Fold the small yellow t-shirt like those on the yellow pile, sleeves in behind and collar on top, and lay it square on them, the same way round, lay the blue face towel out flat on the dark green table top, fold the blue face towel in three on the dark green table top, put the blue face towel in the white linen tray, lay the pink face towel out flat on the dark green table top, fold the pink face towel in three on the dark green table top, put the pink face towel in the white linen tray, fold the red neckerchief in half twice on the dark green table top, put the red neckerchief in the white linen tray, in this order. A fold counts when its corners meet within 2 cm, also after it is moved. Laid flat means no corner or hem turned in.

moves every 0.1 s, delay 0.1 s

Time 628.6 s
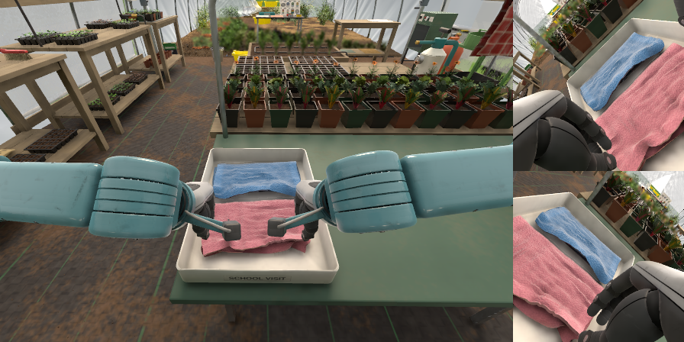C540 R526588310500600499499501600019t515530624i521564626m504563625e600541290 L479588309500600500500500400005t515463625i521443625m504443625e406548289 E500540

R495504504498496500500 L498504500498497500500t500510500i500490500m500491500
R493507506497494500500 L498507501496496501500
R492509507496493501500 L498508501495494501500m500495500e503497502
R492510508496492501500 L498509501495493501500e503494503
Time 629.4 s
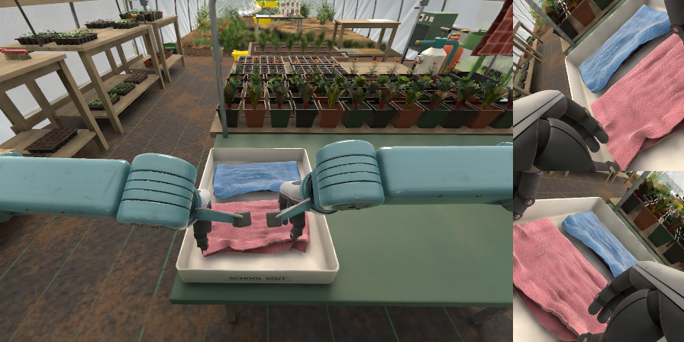C540 R520595315500599489480511597024t515527624i521566625m504566625e599544290 L478595309500599488516489402025t515473624i521433625m504433625e408547290 E500540

R497513506496493501500 L501513501495494501500e506499503
R498515504496493501500 L500514501496495501500e504503502
R499514503497495501500 L500514501497496500500
R500513501499497501500 L501514500498498500500
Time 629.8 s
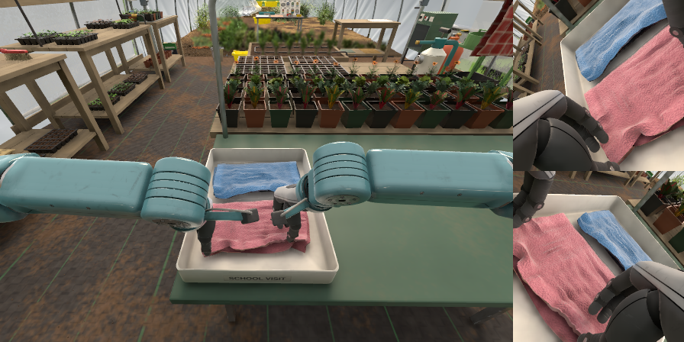C540 R519601317500599483469516594024t515527624i521566625m504566625e599547290 L478600310500598482524483405025t515473624i521433625m504433625e411547291 E500540

R500513500500499500500 L501513500
R500510500 L500509500
R500507500 L499506500
L500504500
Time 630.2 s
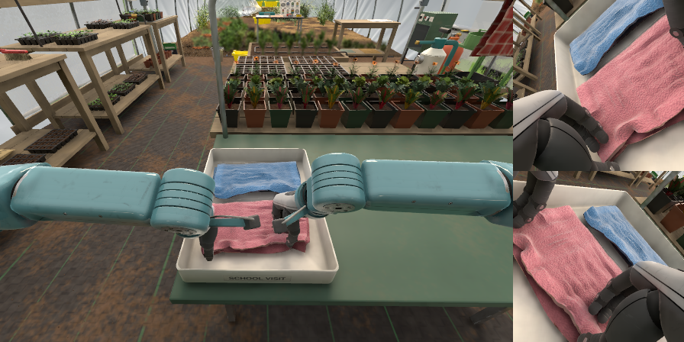C540 R519605317501599483468516593024t515527624i521566625m504566625e599550289 L478605310500598481525481405025t515473624i521433625m504434625e411550291 E500540

L500502500
R500501500i500501501m500501501
Li501500500
Lm500499500
hold
R500501500i501501500m500502501 L500501500
R500502500 L500502499
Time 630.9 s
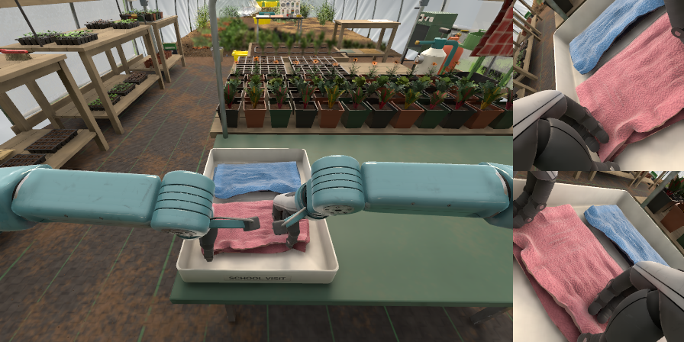C540 R519606318500599483468516593024t515527624i521566626m504566625e600551289 L478606310500598481525482405025t515473625i522434625m504433625e411551291 E500540

L500503499
R500503499 Li500500501
Ri500501500 L500503500
R500502500m500502500
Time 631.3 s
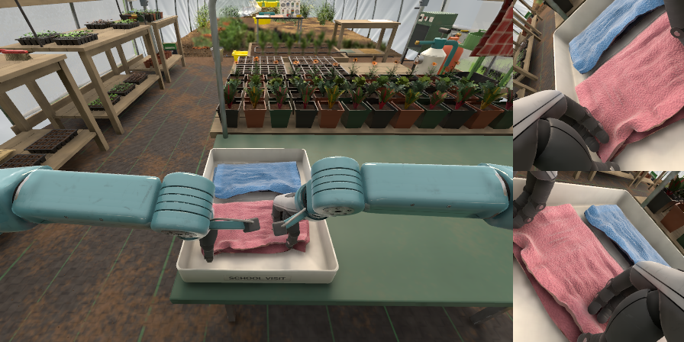C540 R519606317500599483468516593024t515527624i522567625m504566625e600551289 L478606310500598481525482405025t515473625i522434626m504433625e411551291 E500540

hold
L500502499i499499500m500499501
Li499498500
R500502500m500502501
L500502500
Ri499501500
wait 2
R500503500t500505500i500496500m500497501 Lt500494500i501505500m500505500
R499502502499500500500m500496500 L499503501501500500500
